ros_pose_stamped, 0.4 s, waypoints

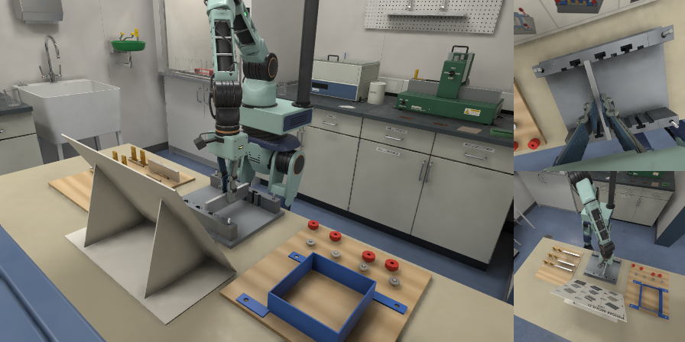R 472 257 70, 0 1 -100, 0 -100 -1, 9. Base. Camera 1093 862 521, -71 -58 -40, -64 77 3
pose: {position: {x: 0.4718, y: 0.2574, z: 0.0702}, orientation: {x: -1.000, y: 0.001, z: 0.000, w: 0.005}}
gripper: {position: 0.0093}
base: {forward: 0.0000, left: 0.0000, turn_left: 0.000}

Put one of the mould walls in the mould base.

pose: {position: {x: 0.4716, y: 0.2576, z: 0.0619}, orientation: {x: -1.000, y: 0.002, z: 0.000, w: 0.005}}
gripper: {position: 0.0000}
base: {forward: -0.0002, left: 0.0000, turn_left: 0.000}
